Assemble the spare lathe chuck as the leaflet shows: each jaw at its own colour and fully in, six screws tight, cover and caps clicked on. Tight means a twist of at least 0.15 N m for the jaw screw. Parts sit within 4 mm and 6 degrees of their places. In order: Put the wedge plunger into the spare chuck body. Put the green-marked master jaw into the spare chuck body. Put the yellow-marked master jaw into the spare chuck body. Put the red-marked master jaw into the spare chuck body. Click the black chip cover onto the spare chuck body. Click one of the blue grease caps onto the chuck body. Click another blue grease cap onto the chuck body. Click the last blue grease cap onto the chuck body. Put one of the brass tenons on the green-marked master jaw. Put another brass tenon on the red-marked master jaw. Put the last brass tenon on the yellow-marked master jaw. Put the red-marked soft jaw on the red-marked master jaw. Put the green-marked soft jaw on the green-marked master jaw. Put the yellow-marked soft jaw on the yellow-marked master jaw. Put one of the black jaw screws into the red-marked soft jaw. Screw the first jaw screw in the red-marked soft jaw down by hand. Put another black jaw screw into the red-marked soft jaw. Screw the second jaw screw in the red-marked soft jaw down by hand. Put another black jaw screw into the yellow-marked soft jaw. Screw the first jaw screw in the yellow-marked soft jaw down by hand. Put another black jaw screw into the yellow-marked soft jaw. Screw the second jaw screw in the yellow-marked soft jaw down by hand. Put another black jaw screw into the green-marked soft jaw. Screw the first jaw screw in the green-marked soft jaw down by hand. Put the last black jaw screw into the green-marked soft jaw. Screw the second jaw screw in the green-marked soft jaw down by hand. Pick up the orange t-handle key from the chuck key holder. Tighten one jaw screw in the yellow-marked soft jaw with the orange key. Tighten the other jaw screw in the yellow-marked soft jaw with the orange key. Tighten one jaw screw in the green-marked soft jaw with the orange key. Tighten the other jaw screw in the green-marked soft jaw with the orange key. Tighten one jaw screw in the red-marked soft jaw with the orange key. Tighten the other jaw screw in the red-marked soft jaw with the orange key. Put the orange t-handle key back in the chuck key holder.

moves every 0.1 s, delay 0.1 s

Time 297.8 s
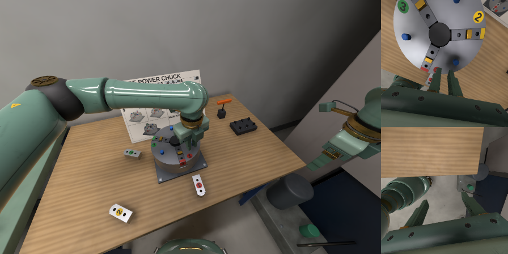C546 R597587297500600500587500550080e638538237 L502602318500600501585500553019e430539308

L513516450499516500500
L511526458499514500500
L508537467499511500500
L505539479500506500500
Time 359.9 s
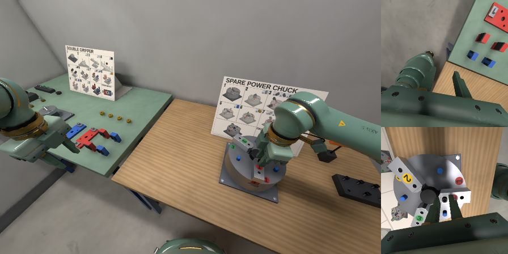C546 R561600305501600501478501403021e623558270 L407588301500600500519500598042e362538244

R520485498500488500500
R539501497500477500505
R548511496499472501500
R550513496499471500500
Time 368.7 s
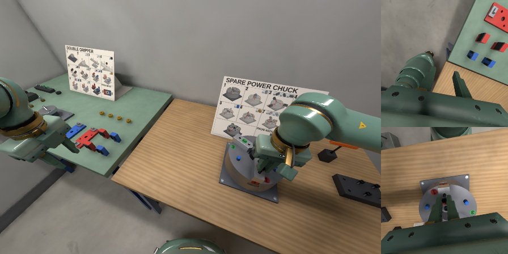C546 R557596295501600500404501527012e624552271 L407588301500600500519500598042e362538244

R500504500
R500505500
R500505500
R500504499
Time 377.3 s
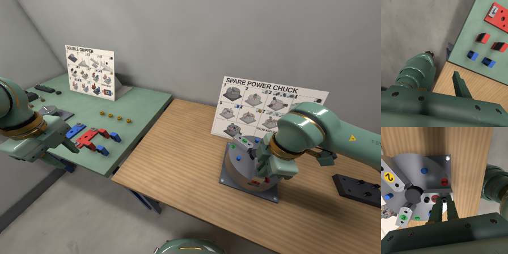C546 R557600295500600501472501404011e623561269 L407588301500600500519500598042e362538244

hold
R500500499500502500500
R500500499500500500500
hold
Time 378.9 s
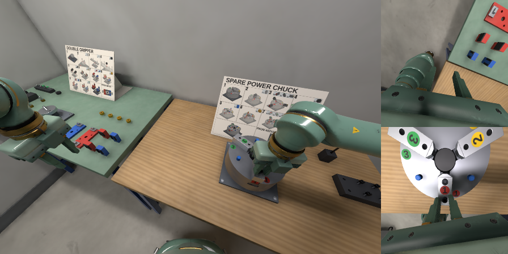C546 R557600295499600499600501499020e625551270 L407588301500600500519500598042e362538244

R501499499500442501500
R501499500500441501500
R500500500501441500500
R500500499500441500500
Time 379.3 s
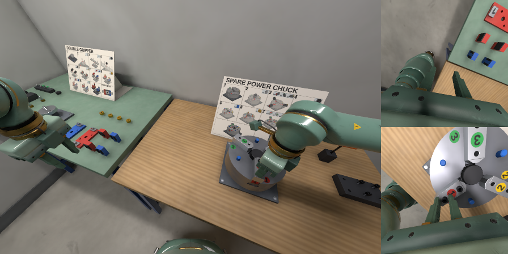C546 R557600295500600499563501577020e625547270 L407588301500600500519500598042e362538244

R500499500500441500500
R500499500500441501500
R500499499500441501500
R500499500500441500500
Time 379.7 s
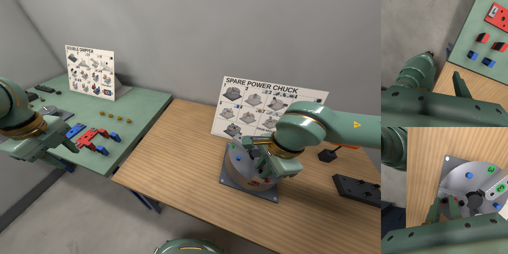C546 R557600295500600499480501598020e625543271 L407588301500600500519500598042e362538244

R500500500500440500500e499487502
R500500500500441500500
R500499499500449500480
R500499499500490500500
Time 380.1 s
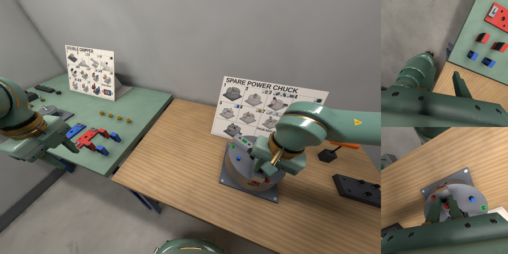C546 R557600295501600500411501547020e625538272 L407588301500600500519500598042e362538244

R500500500500535500500
R500500500500556500500
R500500500500560500500
R500500499500559500500
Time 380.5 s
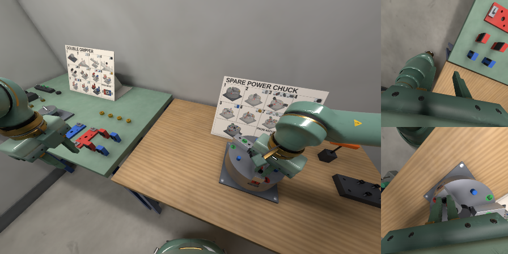C546 R557600295501600500443501582012e625539271 L407588301500600500519500598042e362538244

R500500499500560500500
R501500499499559500500
R500500499499560500500
R500500499500559499500
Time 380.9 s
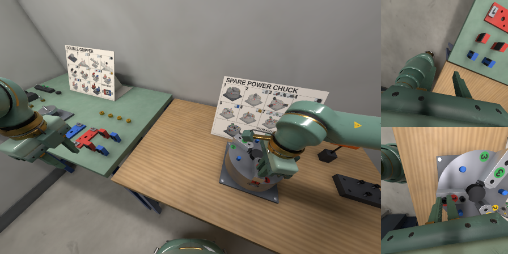C546 R557600295500600499530501595012e625544271 L407588301500600500519500598042e362538244

R500500499500558500500
R500500499500560500500
R500500499499559500500
R500500499499559500500
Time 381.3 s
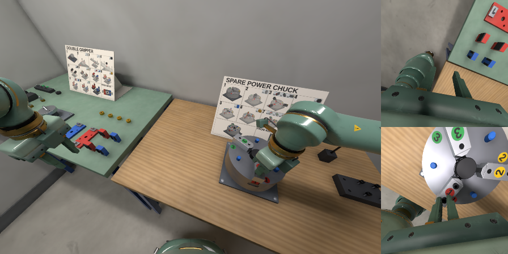C546 R557600295499600500593501536012e625548270 L407588301500600500519500598042e362538244

R500500499500559500500
R500500499500560500500e499507499
R499500499500559500500
R499500499500559500500
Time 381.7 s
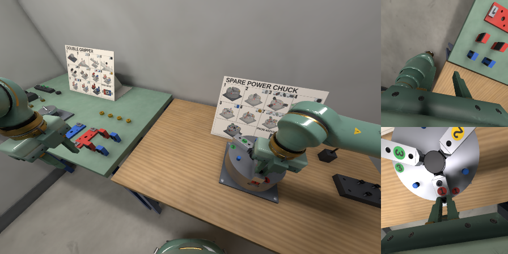C546 R557600295499600500587501450012e625552269 L407588301500600500519500598042e362538244

R499500499500559500500
R500500500500559500500
R500500500500560500500
R500500500500559500500
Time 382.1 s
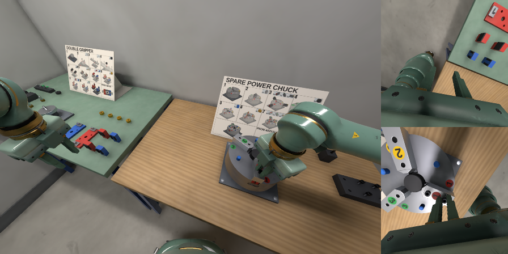C546 R557600295500600501515501401012e624557269 L407588301500600500519500598042e362538244

R499500500500555500500
R499499500500534500500
R499499500500512501500
hold
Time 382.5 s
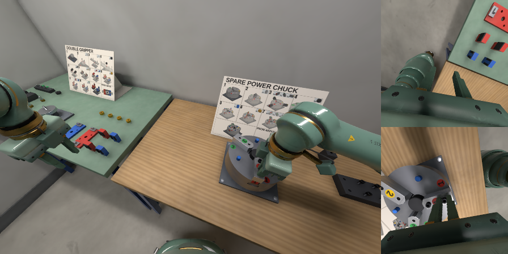C546 R557600295501600501453501412012e623562269 L407588301500600500519500598042e362538244

hold
R500499501500475500515
R499499501500450500508
R499499500500441500500
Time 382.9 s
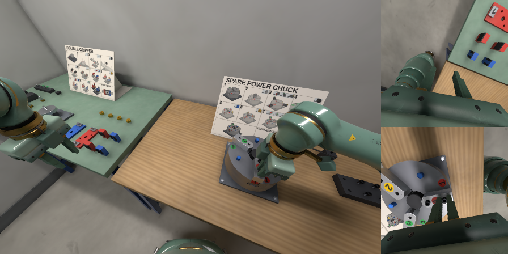C546 R557600295500600501476501403025e623561269 L407588301500600500519500598042e362538244

R500500499500440500500
R501500499500440500500
R500499499500440501500
R500499500500440501500
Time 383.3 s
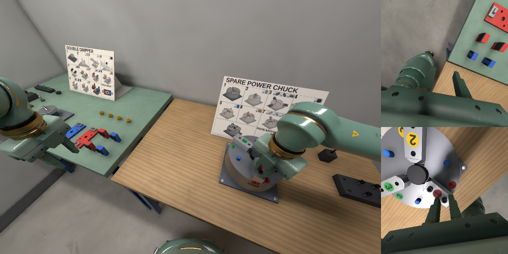C546 R557600295500600500561501421020e624555269 L407588301500600500519500598042e362538244

R500499500500441500500
R500499499500441500500
R500500499500441500500
R500500500500441500500
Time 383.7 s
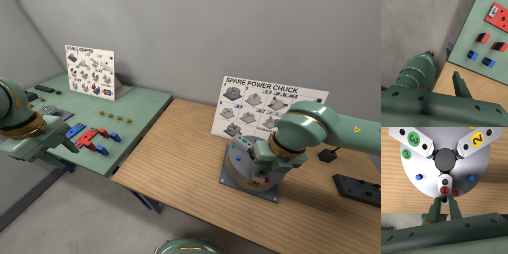C546 R557600295499600499600501499020e625550270 L407588301500600500519500598042e362538244

R500499500500441500500
R501499499500441501500
R501500499500441501500
R500500499500440500500
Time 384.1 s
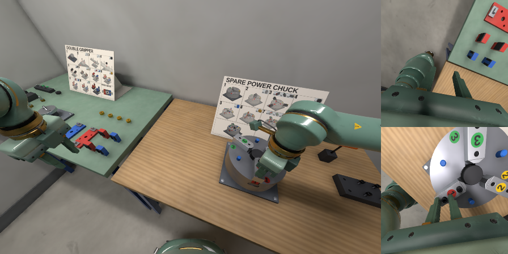C546 R557600295500600499563501577020e625546270 L407588301500600500519500598042e362538244

R500499500500441500500
R500499500500441500500
R500499500500441500500
R500499499500440500500
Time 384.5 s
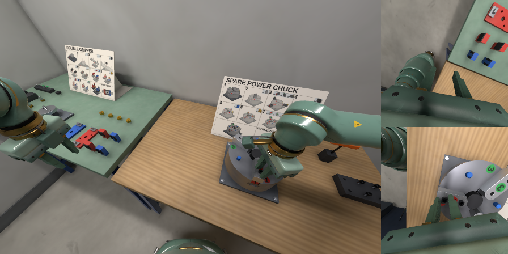C546 R557600295501600499480501598020e625542271 L407588301500600500519500598042e362538244

R500500499500440500500
R500500500500441501500
R500499500500449500480
R501499500500490500500
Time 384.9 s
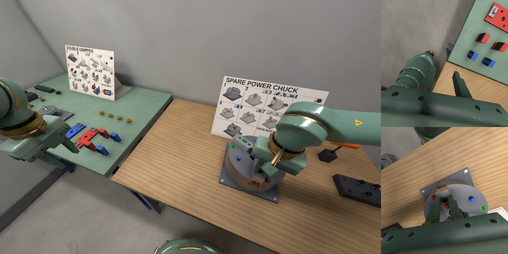C546 R557600295501600500412500547020e625538271 L407588301500600500519500598042e362538244

R500500500500535500500
R500500500500556500500
R500500500500560500500e501507499
R500500499500560500500
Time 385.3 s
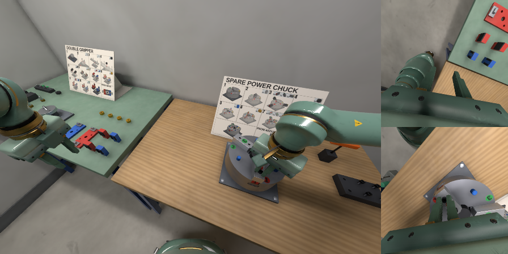C546 R557600295501600500443501582011e625539271 L407588301500600500519500598042e362538244

R500500499500560500500
R500500499500560500500
R500500500500559500500
R500500500500559500500
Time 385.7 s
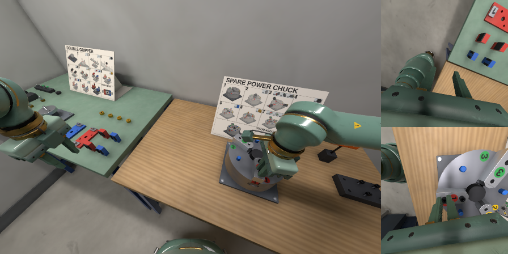C546 R557600295500600499519500598011e625543271 L407588301500600500519500598042e362538244

R500500500500559500500
R500500500500559500500
R500500500500559500500
R500500500500559500500
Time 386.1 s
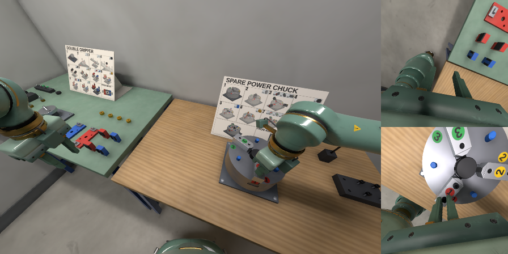C546 R557600295499600500593501537011e625548270 L407588301500600500519500598042e362538244

R500500500500560500500
R500500500500559500500e500507499
R500500500500559500500
R500500500500559500500
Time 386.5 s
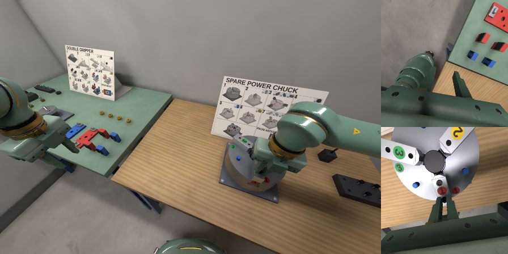C546 R557600295499600500587501451011e625552270 L407588301500600500519500598042e362538244

R500500500500560500500
R500500500500560500500
R500500500500559500500
R500500500500559500500
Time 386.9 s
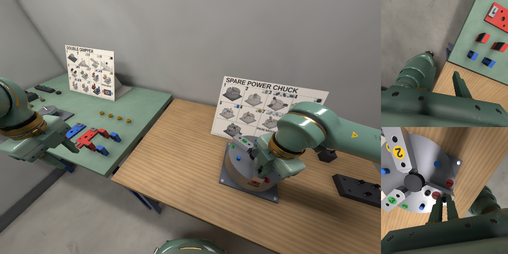C546 R557600295500600501516501401011e624557269 L407588301500600500519500598042e362538244

R500500500500556500500
R500500500500535500500
R500499500500512500500
hold
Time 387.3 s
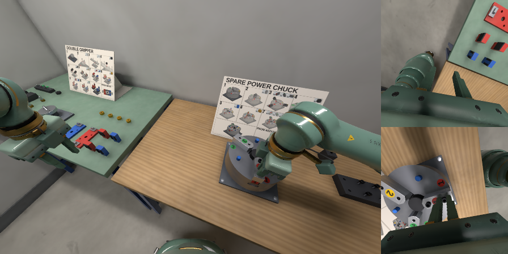C546 R557600295500600501453501412011e623562269 L407588301500600500519500598042e362538244

hold
R500499500500475500515
R500499499500450500509
R500500499500441501500
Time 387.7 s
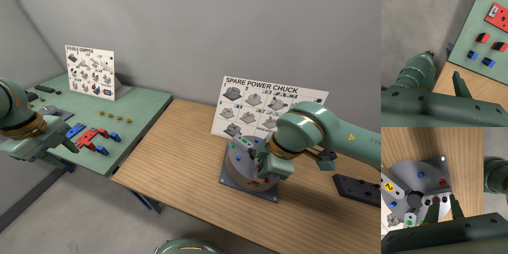C546 R557600295500600501477501403022e623561269 L407588301500600500519500598042e362538244

R500500499500441501500
R500499499500440500500
R500499500500441500500
R500500500500441500500
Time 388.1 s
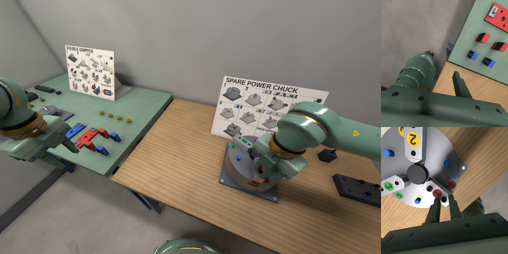C546 R557600295499600500553501415020e625555269 L407588301500600500519500598042e362538244

R500500499500442500500
R500499499500442500500
R500499500500440501500
R500499500500440501500
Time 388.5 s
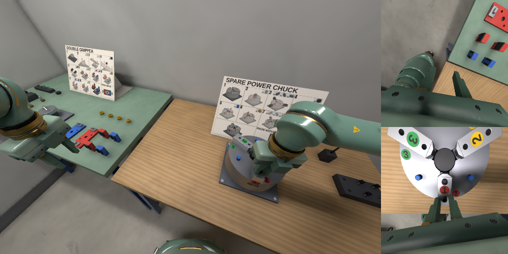C546 R557600295500600500600500498020e625550270 L407588301500600500519500598042e362538244

R500500499500441500500
R500500499500440500500
R500499500500441501500
R501499500500441501500
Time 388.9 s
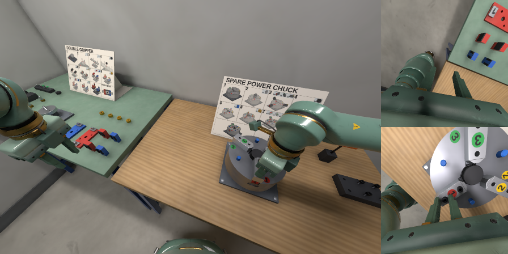C546 R557600295500600499564501577020e625546271 L407588301500600500519500598042e362538244

R501500499500440500500
R500500499500440500500
R500499500500440500500
R500499500500442500500
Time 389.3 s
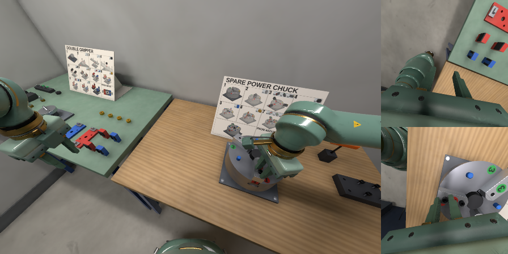C546 R557600295501600499479501598020e625542271 L407588301500600500519500598042e362538244

R500499500500442500500
R500499500500440501500
R500500499500449501480
R500500499500490500500
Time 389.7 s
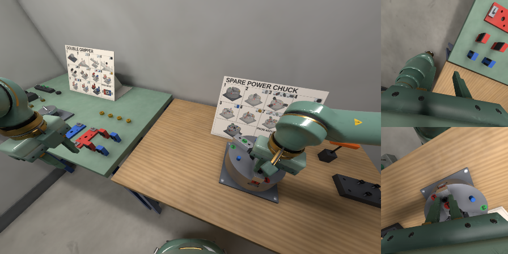C546 R557600295501600500412501547020e625538271 L407588301500600500519500598042e362538244

R500499499500535499500
R500499500500555500500e501505499
R500499500500559500500
R500499499500560500500
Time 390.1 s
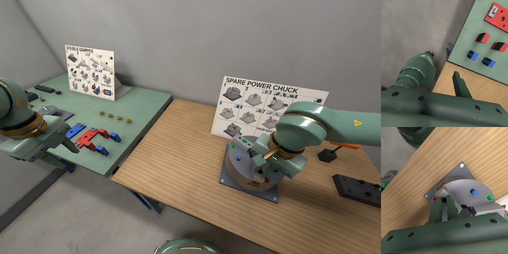C546 R557600295501600499443501582012e625539271 L407588301500600500519500598042e362538244

R500499499500559500500
R500499499500559500500
R500499499500560500500
R500499499500560500500
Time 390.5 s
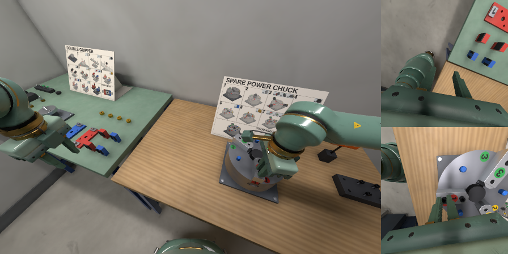C546 R557600295500600499530501596012e625543271 L407588301500600500519500598042e362538244

R500499499499559500500
R500499499499559500500
R500499499500559500500
R500500499500559500500
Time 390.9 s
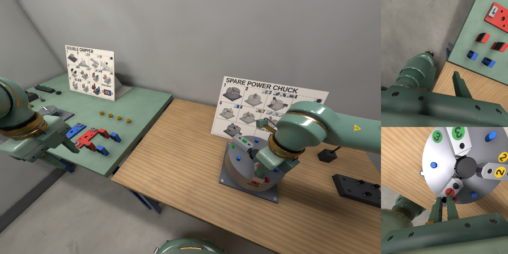C546 R557600295499600499593501537012e625548270 L407588301500600500519500598042e362538244

R500500500500560500500
R500500500499560500500
R500499500499559500500
R500499500500559500500
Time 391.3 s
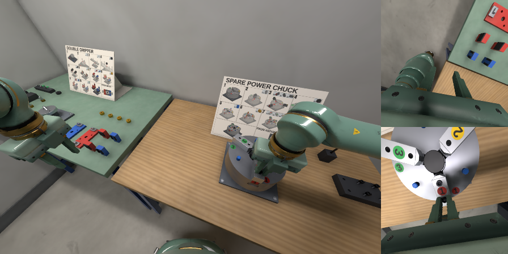C546 R557600295499600500587501450012e625553269 L407588301500600500519500598042e362538244

R500500500500559499500e498507501
R500500500500560500500
R500500500500559500500
R500500500500559500500
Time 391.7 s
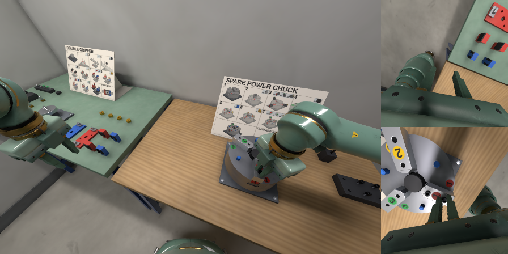C546 R557600295499600501515501401012e624556269 L407588301500600500519500598042e362538244

R500499500500555500500
R500499500500535500500
hold
R499499500500502500500
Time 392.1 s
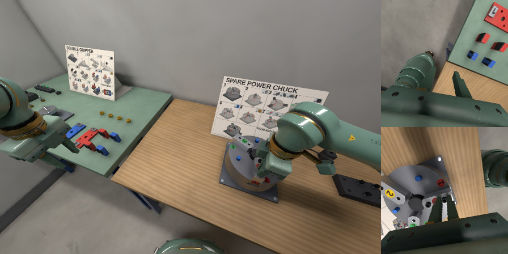C546 R557600295500600501453501412012e623561269 L407588301500600500519500598042e362538244

hold
hold
R500499500500499500514
R500499500500499500509
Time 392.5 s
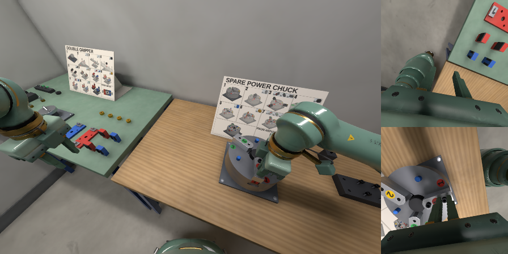C546 R557600295500600501453501412014e623561269 L407588301500600500519500598042e362538244

R500498499500500500500
R500486499
R504476499500498500500
R521484498500488500500
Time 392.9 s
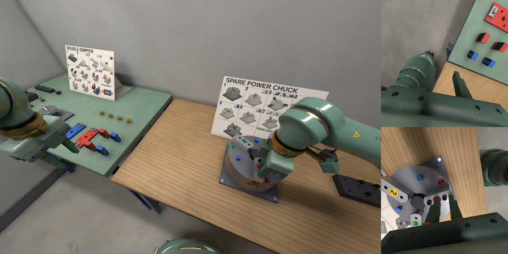C546 R557596295500600501453501412021e623560270 L407588301500600500519500598042e362538244

R540499496500478500505
R549508494500474500500
R550510493500473500500
R550510494500473500500
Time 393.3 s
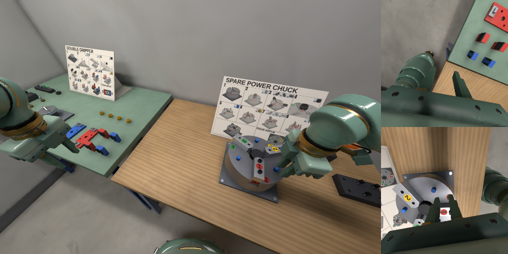C546 R574596293500600501484501401021e632552255 L406588301500600500519500598042e362538244

R549510495499473500500
R550511495500473499500
R550511494500473499500
R551510494500473500500
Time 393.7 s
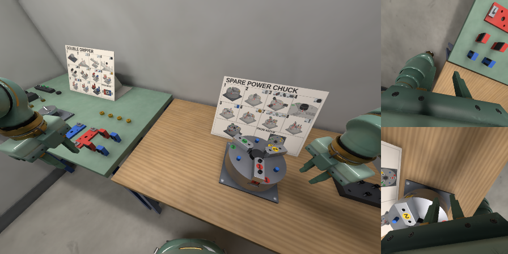C546 R596601291500600500525500403026e638541234 L407588301500600500519500598042e362538244

R550510495500473500500
R550510495501473499500
R551511494500473499500
R551511494500473500500
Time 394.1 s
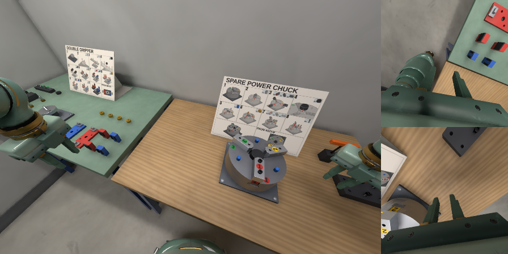C546 R618606288499600500561500421026e638531222 L407588301500600500519500598042e362538244

R550511495500473500500
R550510495501472499500e499498495
R550511495501472499500e500502498
R549511495500473500500e501504502
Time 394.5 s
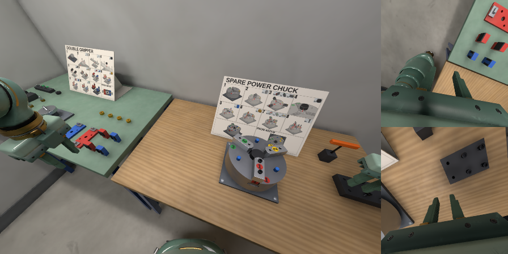C546 R640610286499600500588501452026e637528219 L407588301500600500519500598042e362538244

R547512495500474500500
R535515496500480499500
R521517497500488499500
R509511500
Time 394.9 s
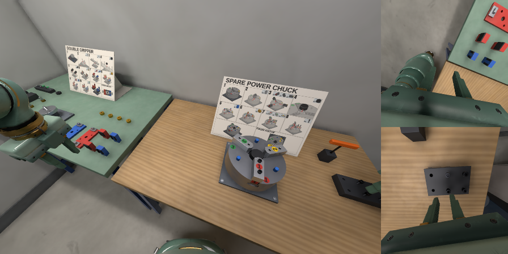C546 R658617284499600500599501483026e637531221 L407588301500600500519500598042e362538244

hold
R500500500
hold
R500501500
R500507501500499500500
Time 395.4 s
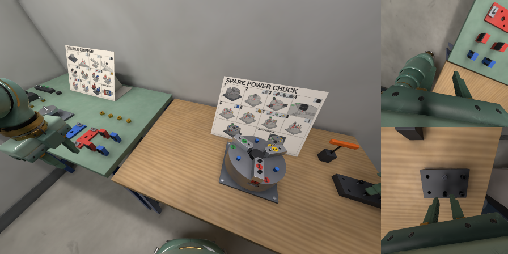C546 R659619284500600500599500485026e638532222 L407588301500600500519500598042e362538244

R502512502
R502513501500500499500
R500512500
R499507500
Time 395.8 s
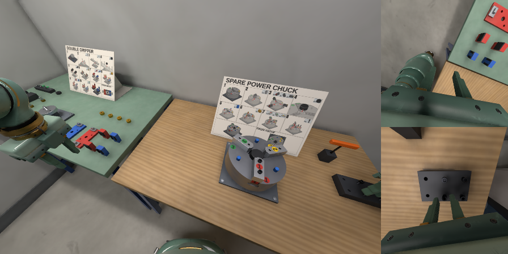C546 R660623284500600500599500486026e638534224 L407588301500600500519500598042e362538244

R500502500
hold
R500499499500500500474
hold
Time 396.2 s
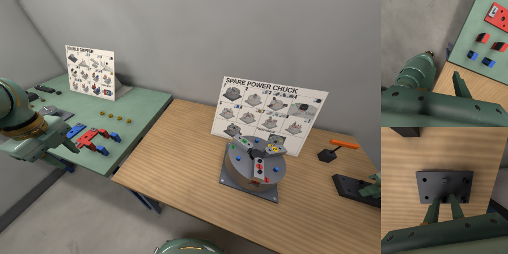C546 R660625284501600500599499486026e638535225 L407588301500600500519500598042e362538244

hold
R500500500
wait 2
R500484500
R499468500
